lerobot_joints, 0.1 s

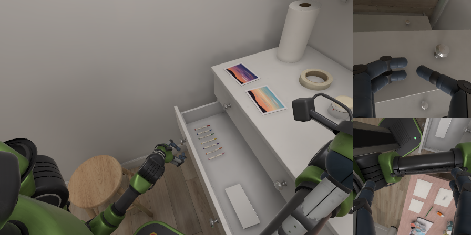R joints 23 78 119 -3 108 2, 255 -288 1066, -23 11 -97, 86 -44 -25, 126, tips 0 -75 146, 12 74 147, -12 74 147. L joints -21 -17 130 140 58 87, 506 116 555, 64 -30 -71, 62 75 24, 14, tips 0 15 129, 12 -15 131, -12 -15 131. Torso joints 224. Camera 117 -207 1361, 53 42 -74, 48 -87 -15
{"right_j1.pos": 23.2, "right_j2.pos": 78.3, "right_j3.pos": 119.0, "right_j4.pos": -3.0, "right_j5.pos": 108.4, "right_j6.pos": 1.7, "right_grip.pos": 100, "right_thumb_x.pos": 0.0, "right_thumb_y.pos": -74.8, "right_thumb_z.pos": 145.6, "right_index_x.pos": 11.5, "right_index_y.pos": 73.6, "right_index_z.pos": 146.7, "right_middle_x.pos": -11.5, "right_middle_y.pos": 73.6, "right_middle_z.pos": 146.7, "left_j1.pos": -20.8, "left_j2.pos": -17.3, "left_j3.pos": 130.4, "left_j4.pos": 139.6, "left_j5.pos": 58.0, "left_j6.pos": 86.8, "left_grip.pos": 11, "left_thumb_x.pos": 0.0, "left_thumb_y.pos": 15.5, "left_thumb_z.pos": 129.1, "left_index_x.pos": 11.5, "left_index_y.pos": -15.4, "left_index_z.pos": 130.8, "left_middle_x.pos": -11.5, "left_middle_y.pos": -15.4, "left_middle_z.pos": 130.8, "t1.pos": 224.1}

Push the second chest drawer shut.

{"right_j1.pos": 23.2, "right_j2.pos": 78.3, "right_j3.pos": 119.0, "right_j4.pos": -3.0, "right_j5.pos": 108.4, "right_j6.pos": 1.7, "right_grip.pos": 100, "right_thumb_x.pos": 0.0, "right_thumb_y.pos": -74.8, "right_thumb_z.pos": 145.6, "right_index_x.pos": 11.5, "right_index_y.pos": 73.6, "right_index_z.pos": 146.8, "right_middle_x.pos": -11.5, "right_middle_y.pos": 73.6, "right_middle_z.pos": 146.8, "left_j1.pos": -23.9, "left_j2.pos": -11.8, "left_j3.pos": 126.2, "left_j4.pos": 137.0, "left_j5.pos": 61.3, "left_j6.pos": 88.1, "left_grip.pos": 11, "left_thumb_x.pos": 0.0, "left_thumb_y.pos": 15.4, "left_thumb_z.pos": 129.0, "left_index_x.pos": 11.5, "left_index_y.pos": -15.5, "left_index_z.pos": 130.7, "left_middle_x.pos": -11.5, "left_middle_y.pos": -15.5, "left_middle_z.pos": 130.7, "t1.pos": 224.1}
